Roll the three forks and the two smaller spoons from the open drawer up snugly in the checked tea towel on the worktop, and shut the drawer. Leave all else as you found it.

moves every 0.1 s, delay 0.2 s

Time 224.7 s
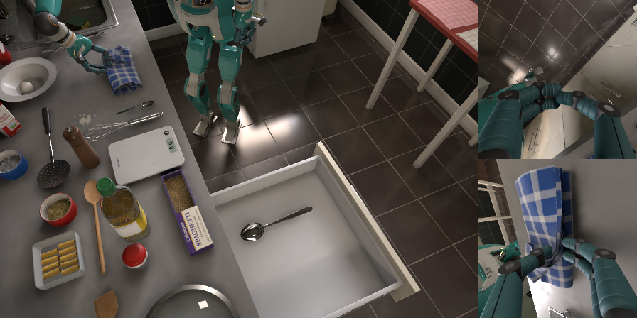C557 R371717492544588518418547467012t500486644i512515646m488514646e344653556 L503699502500600500448500415000t500506628i512497630m488497630e573651521

R485500493499500503500i500503501
R486498495498500504500
R492490497496500508500
R498482499495500512500
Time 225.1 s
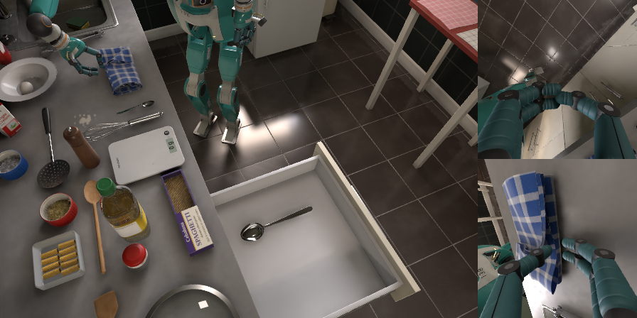C557 R364717490539590516416543466017t500483645i512516646m488517647e346654554 L503699502500600500448500415000t500506628i512497630m488497630e573651521

R503475502495500514500
R507472503494500515500e501467511
R512472505494500515500
R517475508494500515500
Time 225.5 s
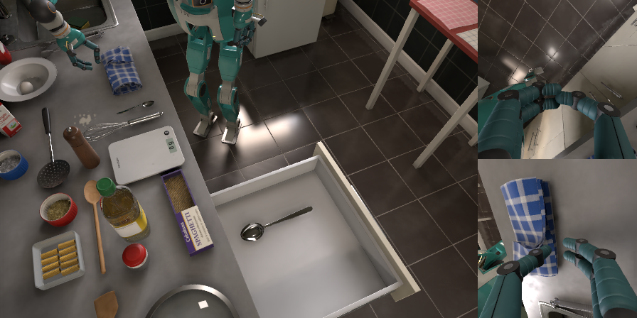C557 R365706490518598507409519463018t500482645i512517647m488517647e345642559 L503699502500600500448500415000t500506628i512497630m488497630e573651521

R519480509495500513500
R517485507496500510500
R510492504498500506500
hold
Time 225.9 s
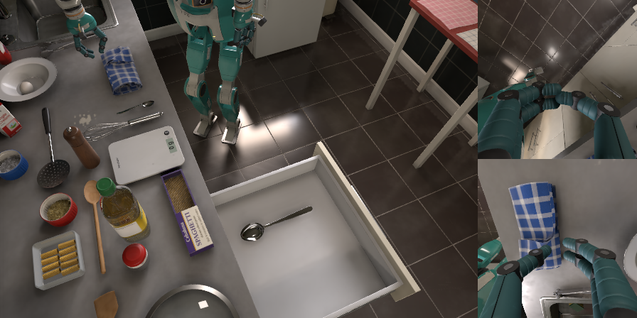C557 R372698493501600500407501462018t500482645i512517647m488517647e347632563 L503698502500600500448500414000t500506628i512497630m488497630e573651521

hold
hold
hold
hold
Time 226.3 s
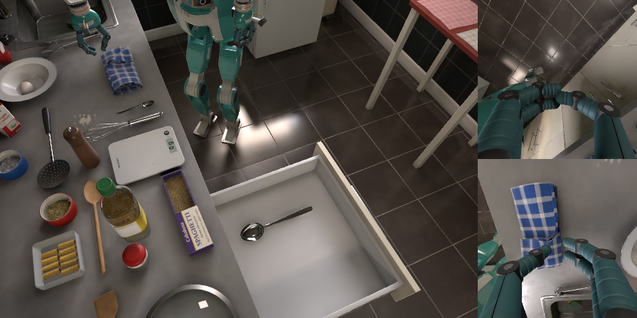C557 R372697493499600500407499462018t500482645i512517647m488517647e347631563 L503699502500600500448500415000t500506628i512497630m488497630e573651521

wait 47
R508501506498500505500t500494500i500506500m500506500
R517502511496500511500t500485500i500515500m500514500
R523503515494500515500t500480500i500520500m500520500
R525504516494500516500i500516500
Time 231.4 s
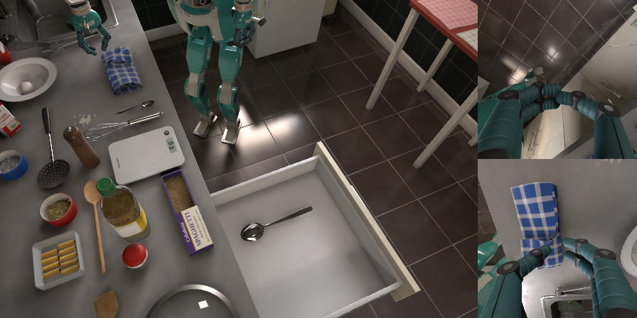C557 R376698495492600497408491462029t500476645i512522647m488522647e348629564 L502699502500600500448500415000t500506628i512497630m488497630e573651521

R524504517494501517500
R524504516494501517500e524481491
R522506516493500517500i500502500
R520507514493500516500
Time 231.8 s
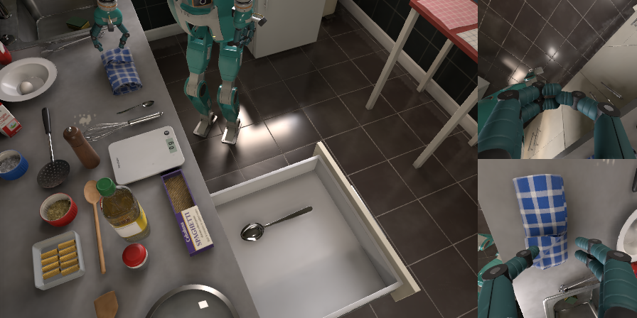C557 R385699501470595489412468465058t500462645i512537647m488537647e356622561 L503699502500600500448500415000t500506628i512497630m488497630e573651521

R516512512495500513500
R513515510496500510500
R510520508497500508500
R508523507498500507500
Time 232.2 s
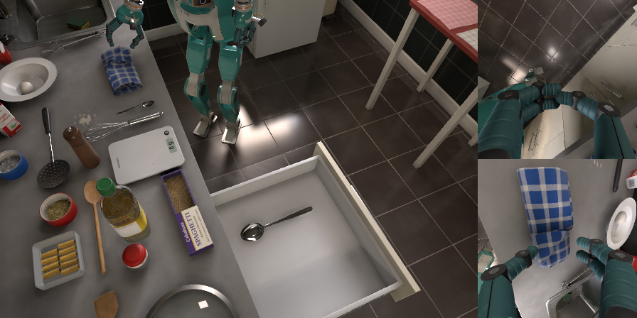C557 R392703507451585480422447468060t500461645i512538647m488538647e367619555 L503699502500600500448500415000t500506628i512497630m488497630e573651521

R505525506498500507500
R502524505497500507500
R496517503498500504500e509505490
R490509502
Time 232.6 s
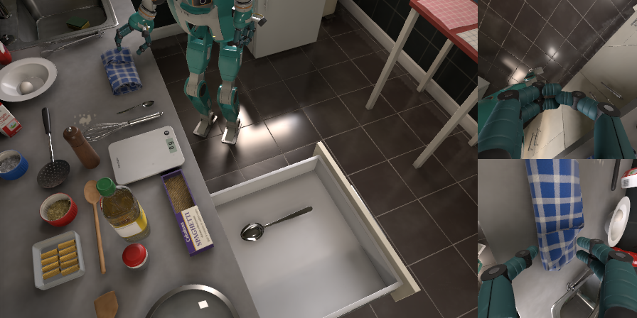C557 R395714510440577476429436471060t500461645i512538647m488538647e375624547 L503699502500600500448500415000t500506628i512497630m488497630e573651521

R487503501500500500500
R486499500
R485499500
R485498500
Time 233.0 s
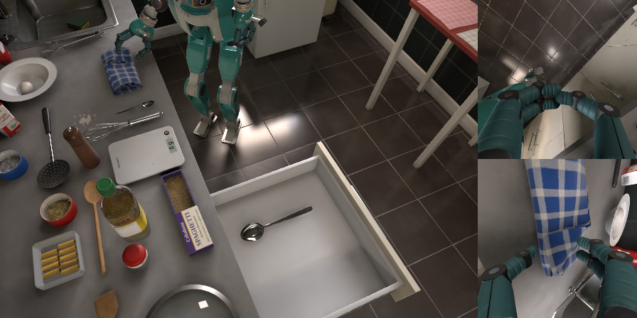C557 R391716510440576476430435471060t500461645i512538647m488538647e373624548 L503698502500600500448500414000t500506628i512497630m488497630e573651521

R485495500
R485493501
R484493502
R484494502
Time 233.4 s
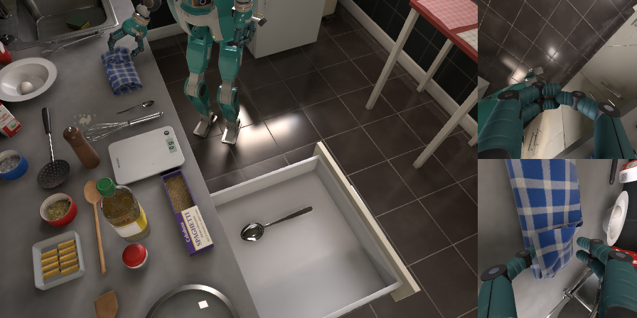C557 R383714510440576476430435471060t500461645i512538647m488538647e367623552 L503699502500600500448500415000t500506628i512497630m488497630e573651521

R483494503
R481494503
R480495504e487496514
R480497505e488496514
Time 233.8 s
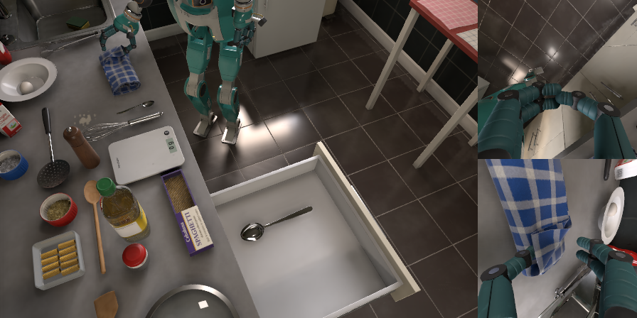C557 R377712511440576476430435471060t500461645i512538647m488538647e360622557 L503699502500600500448500415000t500506628i512497630m488497630e573651521

R479497505
R479499505
R479499504
R479500504e481507515
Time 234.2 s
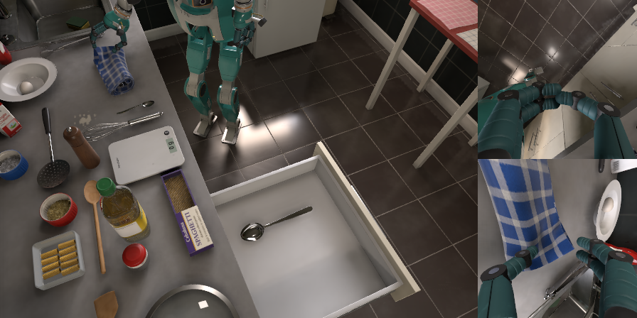C557 R368710513439576476430435471060t500461645i512538647m488538647e354621564 L503699502500600500448500414000t500506628i512497630m488497630e573651521

R479501503501500497500e475513519
R479500502503500493500e476511523
R484495499504500490500
R490490496505500488500
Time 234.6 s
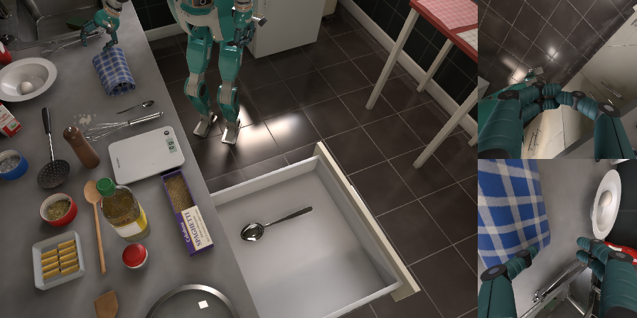C557 R359710515442578477428438470060t500461645i512538647m488538647e344625572 L503698502500600500448500414000t500506628i512497630m488497630e573651521

R499482492506500485500
R506475490506500484500
R508476491505500485500
R506481493504500488500
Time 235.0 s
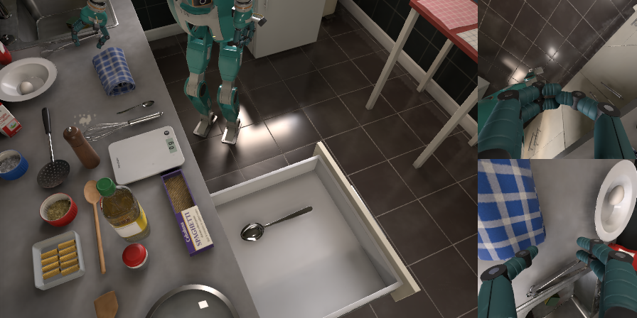C557 R356703512461591485416458466060t500461645i512538647m488538647e340624580 L503699502500600500448500415000t500506628i512497630m488497630e573651521

R503489495503500493500
hold
hold
hold
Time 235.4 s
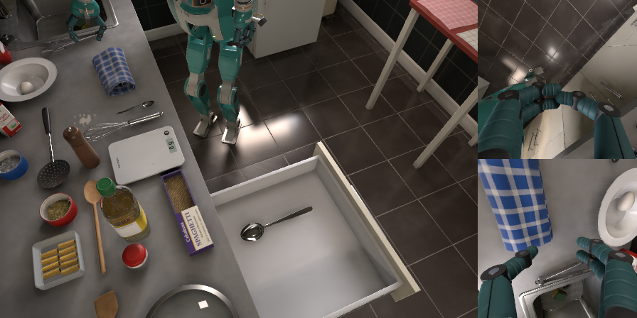C557 R358698510472595489412470464060t500461645i512538647m488538647e340624581 L503699502500600500448500414000t500506628i512497630m488497630e573651521

hold
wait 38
R498496512500500498500t500504500i500496500m500496500
R495492525501500496500t500512500i500488500m500488500
R494489537502500494500t500512500i500488500m500488500e486502537
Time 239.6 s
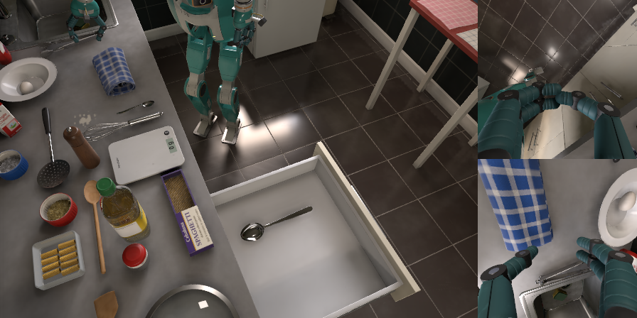C557 R358698511472595489412470464060t500461645i512538647m488538647e339624583 L503699502500600500448500414000t500506628i512497630m488497630e573651521

R498489545504500492500t500511500i500489500m500489500e485505543
R508492548504500490500t500506499i500495499m500494499e487509541
R518496546504500490500t500502500i500497500
R528502539505500490500t500506499i500494499m500494499
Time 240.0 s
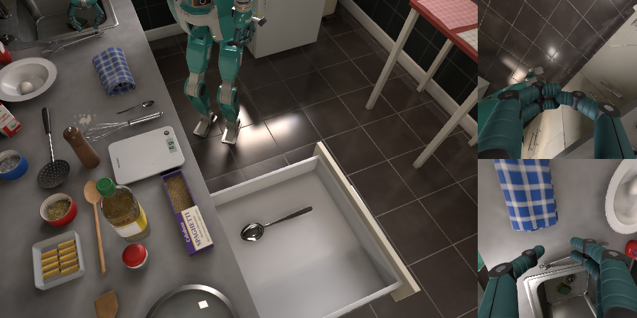C557 R358693530484598493409483463033t500475645i512525647m488525647e332627600 L503699502500600500448500414000t500506628i512497630m488497630e573651521

R534506530505500491500t500513496i500489497m500489497
R532508520504500493500t500502500i500498500m500498500
R525507512503500495500t500496501i500503501m500503501
R513504505502500497500m500506502
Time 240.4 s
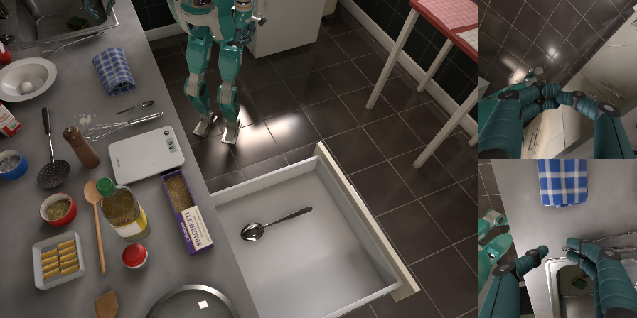C557 R371695544497600498407496463017t500483643i512517645m488517645e331629606 L503699502500600500448500414000t500506628i512497630m488497630e573651521

R504501501
R501500500500500499500t500498501
hold
hold
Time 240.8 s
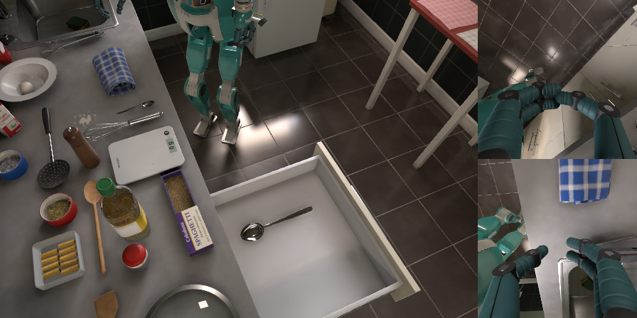C557 R375696546499600500407499463029t500477645i512522646m488522647e331629605 L503699502500600500448500414000t500506628i512497630m488497630e573651521

hold
B503503501
B506507502
B510512504
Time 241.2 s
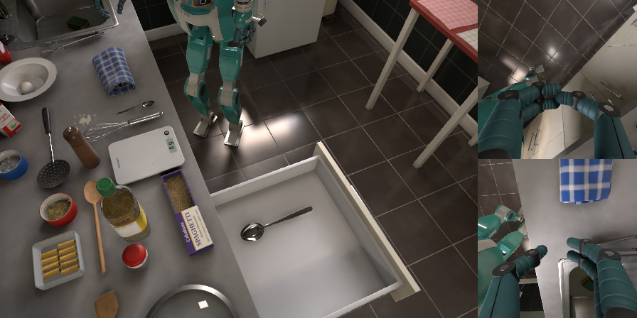C557 R375696545500600500407500462030t500476646i512522647m488522647e331629605 L503698502500600500448500414000t500506628i512497630m488497630e574651521

R501500498 B514517505
B518521507
B521524508
B524527509
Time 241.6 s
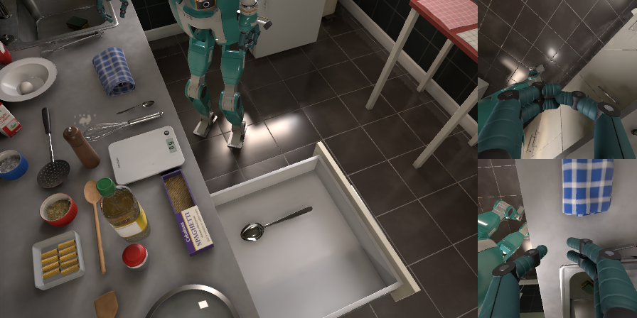C557 R381696536500600500408500461030t500476646i512523647m488522647e336629595 L509698495500600500450500414000t500506628i512497630m488497630e580651515

B527530509
B529533510
B531536511
B532537512
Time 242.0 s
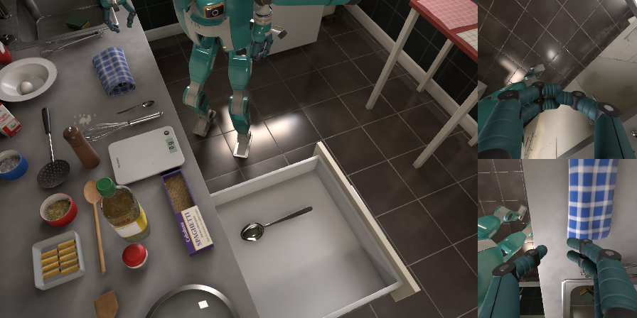C557 R394696517500600500409500458030t500476646i512523647m488522647e345629577 L523698480500600500452500412000t500506628i512497630m488497630e591651504

B532538512
B532538512
B532537512
B532537512
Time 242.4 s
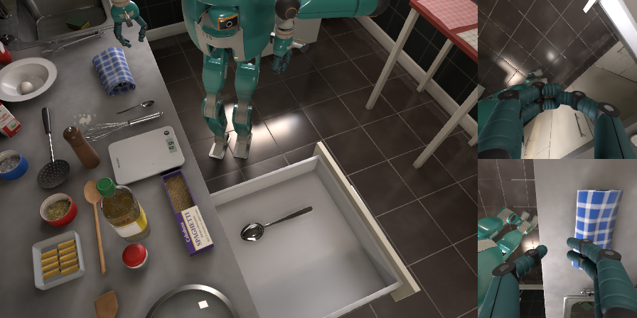C557 R407696498500600500411500455030t500476646i512523647m488522647e358629555 L537699465500600500455500411000t500506628i512497630m488497630e606651490

B531536511
B529534511
B527531510
B524528509
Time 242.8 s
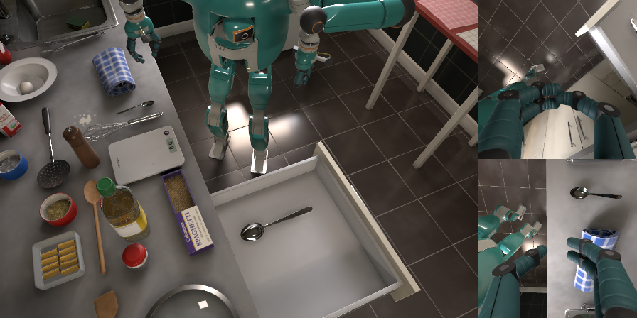C557 R423696476500600500412500452030t500476646i512523647m488522647e371629533 L555699449500600500459500409000t500506628i512497630m488497630e621651478

B521524508
B519521507
B515517506
B511513504
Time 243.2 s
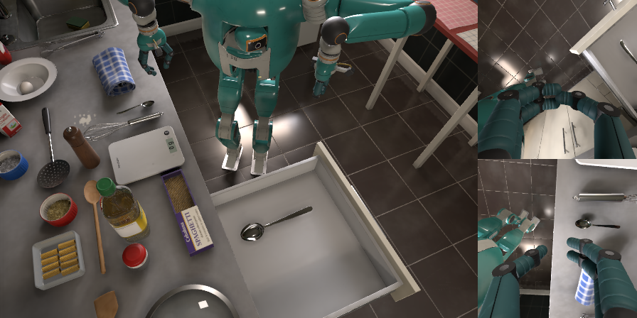C557 R433696465500600500413499450030t500476646i512523647m488522647e380629518 L565699440500600500461500408000t500506628i512497630m488497630e632651469

B507509503
B504504501
hold
hold
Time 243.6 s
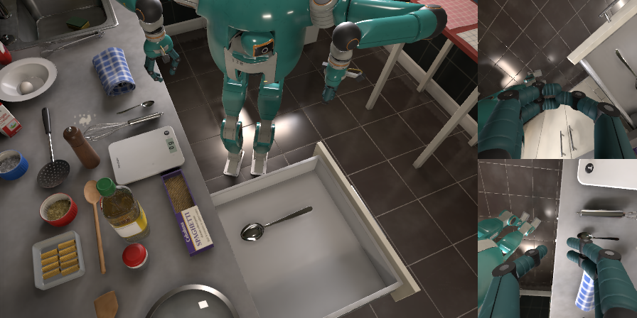C557 R437696460499600500414499449030t500476646i512523647m488522647e384629513 L570699436500600500462500408000t500506628i512497630m488497630e636651466

hold
hold
hold
hold
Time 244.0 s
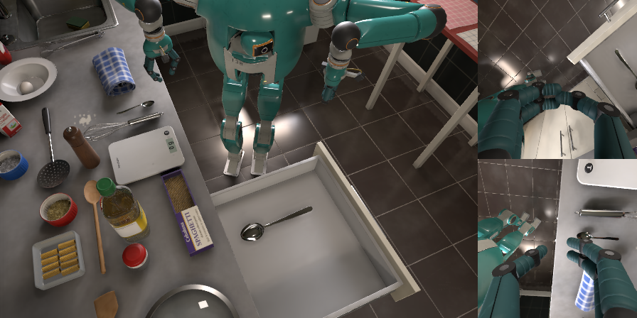C557 R436696460500600500414500449030t500476646i512523647m488522647e384629513 L569699436500600500461500408000t500506628i512497630m488497630e636651466

hold
hold
L501508488500496501500
L501516475499491502500
L501525462498486503500
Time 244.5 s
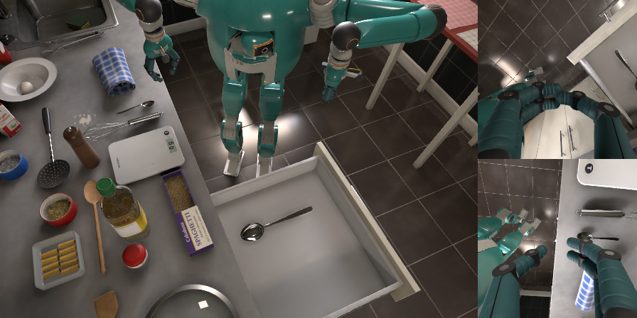C557 R436696460500600500414500449030t500476646i512523647m488522647e384629513 L569701433499600500465499406000t500506628i512497630m488497630e636652465

L501531452498482504500
L502535446497480505500
L502536444497479505500
L502536444497479505500
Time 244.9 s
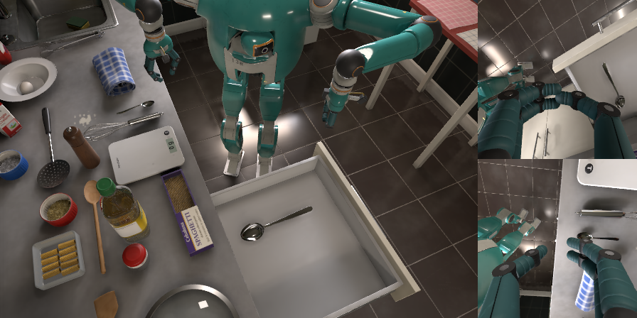C557 R436696460500600500414500449030t500476646i512523647m488522647e384629513 L570714411493600496492495400000t500506628i512497630m488497630e633659459

L503535447496479505500
L510534455496475506500
L518530468496471507500e502510502
L531517498497471509500
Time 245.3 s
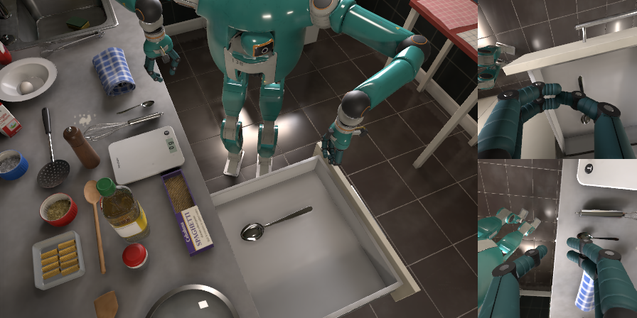C557 R436696460500600500414500449030t500476646i512523647m488522647e384629513 L572727392488599490522493403000t500506628i512497630m488497630e628669453

L542505527498472510500
L545497542499475509500
L539497544499479508500
L527507533499485506500
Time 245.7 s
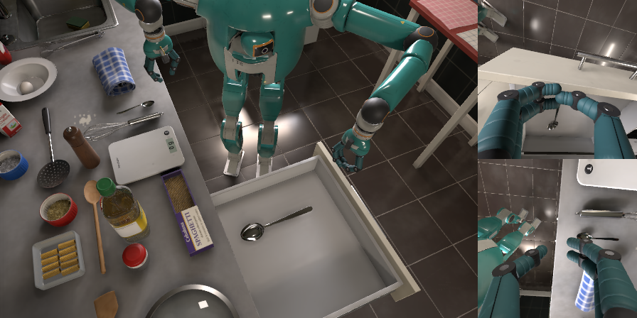C557 R437696460500600500414500449030t500476646i512523647m488522647e384629513 L587731399481596481560496420000t500506628i512497630m488497630e640663469

L514520519499492504500
L505530508500497503500
L499534502500499502500
L494532498499500501500
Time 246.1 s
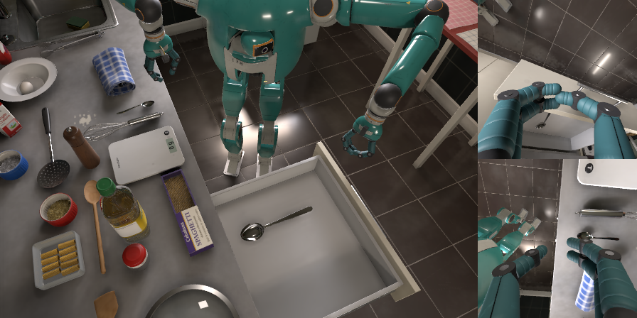C557 R436696460500600500414500449030t500476646i512523647m488522647e384629513 L595738409478595477572500430000t500506628i512497630m488497630e645657480

L491528497498500501500
L487520496498500501500
L484512494498500502500
L482506493498500502500
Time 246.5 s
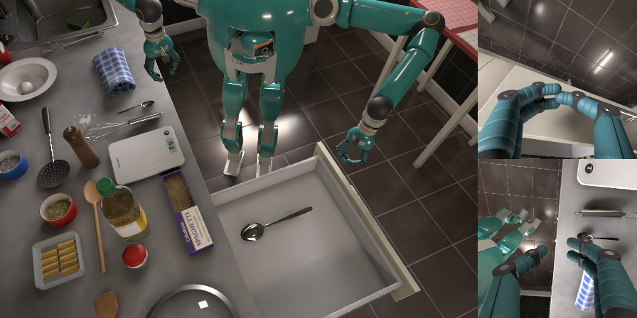C557 R436696460500600500414500449030t500476646i512523647m488522647e384629513 L590751407476594475572500431000t500506628i512497630m488497630e644665477

L482502493498500502500
L482500493e495506490
L481500493498500501500
L478500491498500502500
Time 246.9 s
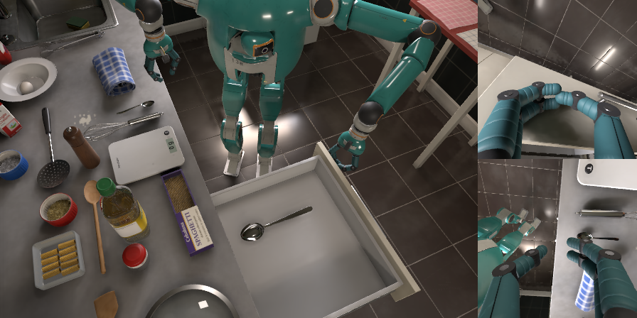C557 R437696460500600500414499449030t500476646i512523647m488522647e384629513 L584752405474593473572500431000t500506628i512497630m488498630e643669473

L477499491498500502500
L472499490497500503500
L465499487495500504500
L457499484494500506500
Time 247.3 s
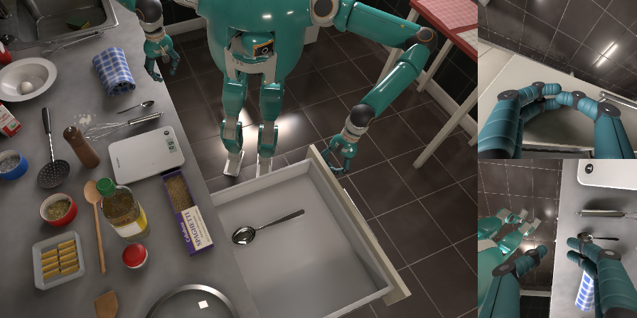C557 R437696460500600500414499449030t500476646i512523647m488522647e384629513 L575752401471591470572500431000t500506629i512497630m488499629e640673468

L452499483494500506500
L450499483494500506500
L450499483493500506500e477521479
L451499483493500506500
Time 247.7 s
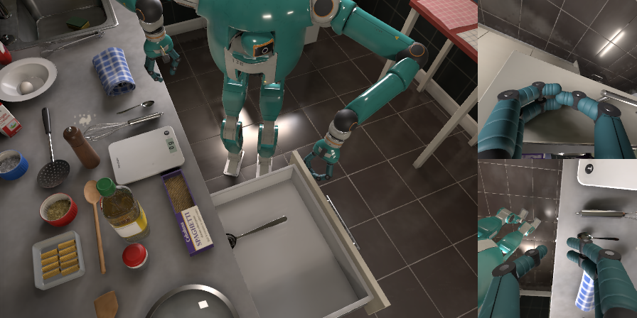C557 R437696460500600500414499449030t500476646i512523647m488522647e384629513 L554752393462584462572500431000t500507629i512497630m488499629e633683460

L450499483494500506500
L450500483494500506500m500498501
L450499484493500506500
L451499484494500505500m500497501e468521483
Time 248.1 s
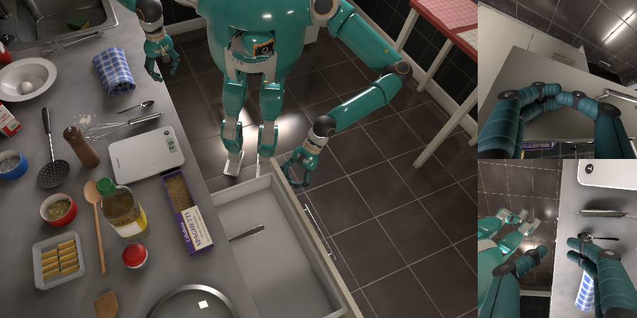C557 R437696460500600500414499449030t500476646i512523647m488522647e384629513 L534752385455577454572500431000t500507629i512497630m488499629e622692453

L451499484494500505500e466518484
L451499484494500506500e464519486
L450499484494500506500e462519489
L450500483494500505500e460519490
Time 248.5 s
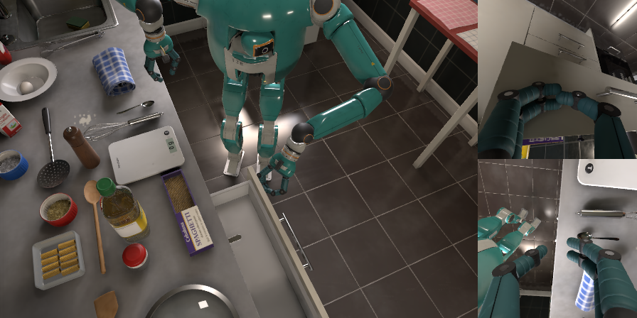C557 R437696460500600500414499449030t500476646i512523647m488522647e384629513 L517752379450570449572500431000t500507629i512497630m488499629e608701446

L451499484494501505500t500500499e459516491
L452500485494500506500t500500499e459515494
L454499485494500506500t500500499e459513496
L461499488495500504500t500499500e465509497
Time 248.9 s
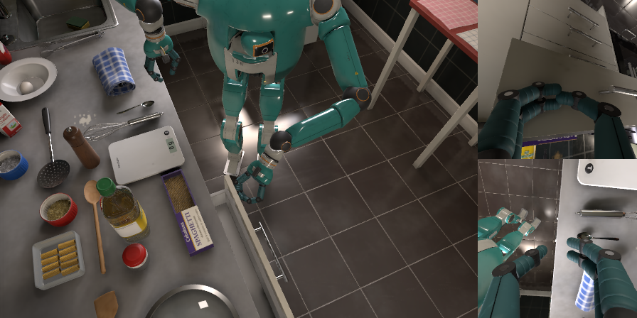C557 R437696460500600500414499449030t500476646i512523647m488522647e384629513 L497752371445561443572501431000t500507628i512497630m488499629e592708443

L470499491496500502500
L476500492498500501500
L477499492498500501500
L477499493498500501500m500498501
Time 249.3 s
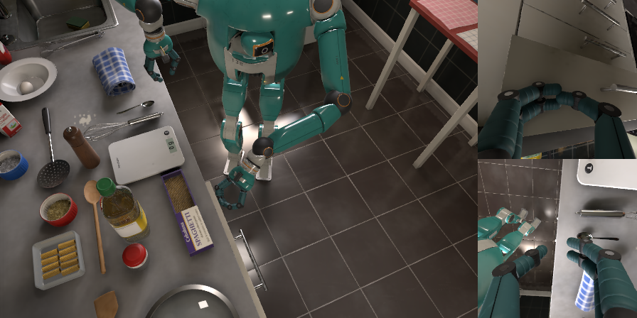C557 R437696460500600500414499449030t500476646i512523647m488522647e384629513 L484752366442556440572500430000t500507628i512497630m488499629e579710441

L477499493499500501500
L477499493499500501500
L479499494499500501500
L487499497
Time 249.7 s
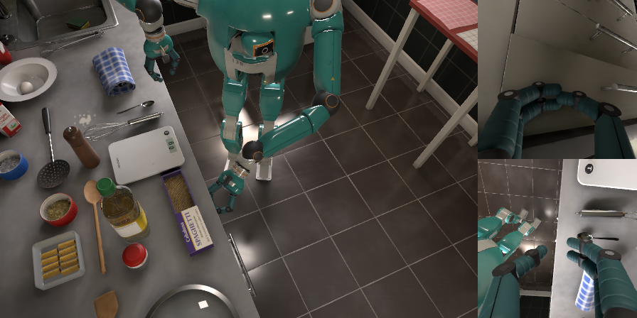C557 R437696460500600500414499449030t500476646i512523647m488522647e384629513 L475752363441554439572500430000t500507628i512497630m488499629e569710441

hold
L499501499
hold
hold
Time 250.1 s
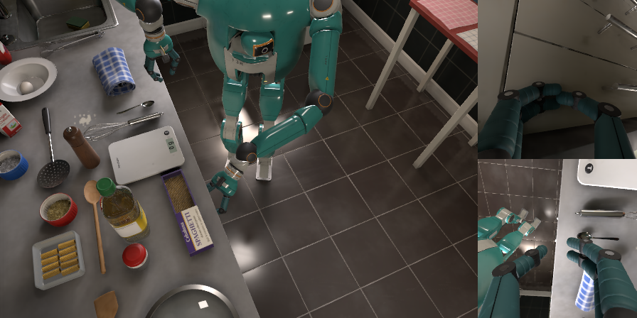C557 R437696460500600500414499449030t500476646i512523647m488522647e384629513 L472752362441553439572500430000t500507628i512497630m488498629e565710441

L497501498
L495501497
L493500497
L500500499
hold
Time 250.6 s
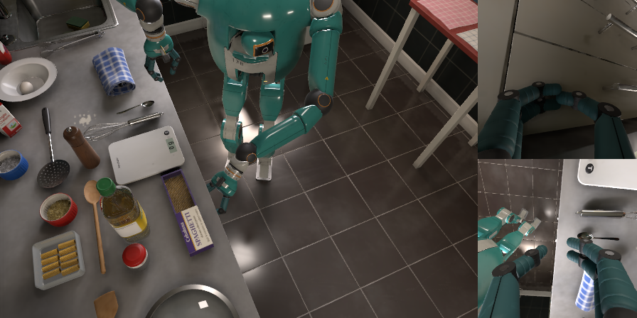C557 R437696461500600500414499449030t500476646i512523647m488522647e384629513 L472752362441553439571500430000t500507628i512497630m488499628e565710441

hold
L499500500
Lm500499501
hold
L505500502t500499500
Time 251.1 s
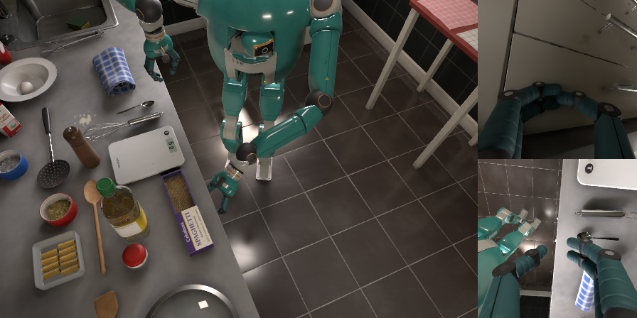C557 R437696460500600500414500449030t500476646i512523647m488522647e384629513 L472752362441553439572500430000t500507628i512497630m488498629e565710441

L515500506m500499501
L525500510
L528497513
L529494518t500501500i500498500m500498500
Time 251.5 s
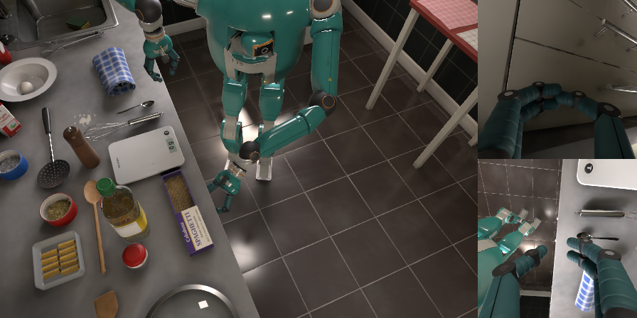C557 R436696460500600500414500449030t500476646i512523647m488522647e384629513 L477752365441553439572500430000t500506629i512497630m488497630e572712442

L530490524t500510501i500488501m500489501e541504508
L530487529t500518502i500483500m500483500e542502510
L529485531t500521501i500481500m500481500e540501513
L526484529500500501500t500515501i500483500m500483500e535500513
